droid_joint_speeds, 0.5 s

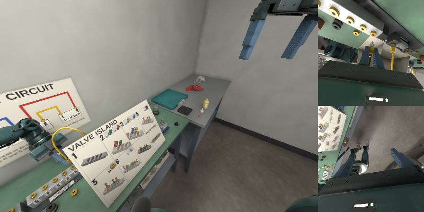R joints -11 139 39 86 -41 108 -154, 366 -311 1400, 0 0 -100, 0 -100 0, 110. L joints 79 61 -100 66 -52 86 62, 437 371 959, -28 -55 -79, 90 -43 -2, 14. Torso joints 489. Base. Camera 117 -11 1437, 83 -11 -55, -13 -99 0

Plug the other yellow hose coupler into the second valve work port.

[0.00, 0.00, 0.00, 0.00, 0.00, 0.00, 0.00, 0.00, -0.04, -0.02, 0.01, -0.05, 0.05, 0.01, -0.06, 1.00, 0.000, 0.000, 0.000, 0.000]
